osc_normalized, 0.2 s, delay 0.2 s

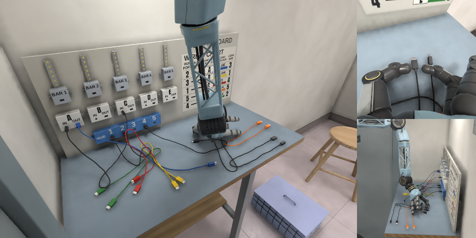R 796 64 15, 70 -35 -62, -33 -93 14, 22, tips 0 -24 158, 30 124 157, 0 22 160, -30 124 157. Camera 147 392 505, 83 -22 -51, -27 -96 -3

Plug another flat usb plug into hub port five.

[-0.002, 0.002, -0.007, 0.000, 0.000, 0.000, 0.70, 0.000, 0.000, 0.000, 0.000, 0.000, 0.000, 0.000, 0.000, 0.000, 0.000, 0.000, 0.000]
